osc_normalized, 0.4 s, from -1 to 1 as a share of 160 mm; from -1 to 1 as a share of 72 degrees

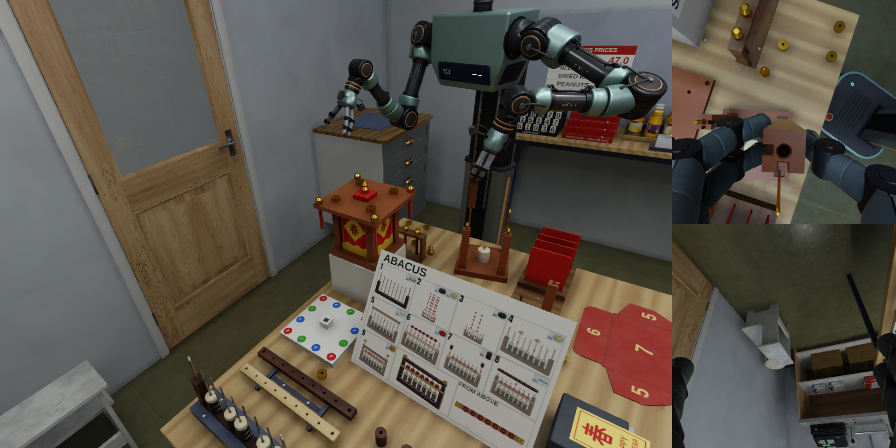R 542 -238 378, 56 0 -83, 0 100 0, 126, tips 0 -75 146, 12 74 147, -12 74 147. L 369 280 303, 19 -29 -94, -84 -55 0, 17, tips 0 17 145, 12 -17 147, -12 -17 146. Base. Camera 1302 938 795, -45 -73 -52, -82 56 -8

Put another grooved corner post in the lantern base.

[0.000, 0.000, 0.000, 0.000, 0.000, 0.000, -1.00, 0.000, 0.000, 0.000, 0.000, 0.000, 0.000, 0.000, 0.000, 0.000, -0.002, -0.001, -0.090, 0.000, 0.000, 0.000, 0.96, 0.000, 0.000, 0.000, 0.000, 0.000, 0.000, 0.000, 0.000, 0.000, 0.000, 0.000, 0.000]
